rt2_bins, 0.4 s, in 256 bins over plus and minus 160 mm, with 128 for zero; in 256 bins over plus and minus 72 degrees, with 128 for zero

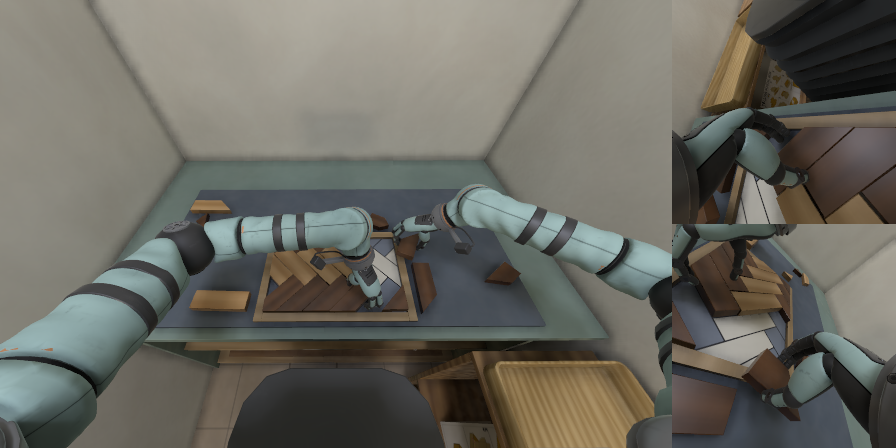R 467 -195 72, 0 -1 -100, 42 91 -1, 39, tips 13 11 105, 20 63 105, 6 63 105. L 339 -58 48, 15 15 -98, 69 69 21, 51, tips 13 -7 105, 20 -70 106, 5 -70 106. Base. Head 0 45. Camera 125 -2 572, 63 0 -77, 0 -100 0

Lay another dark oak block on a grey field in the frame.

0 148 210 125 129 128 107 178 128 128 128 128 128 128 128 128 128 127 170 146 125 131 115 72 128 129 128 128 125 128 128 125 128 128 128 128 128 128
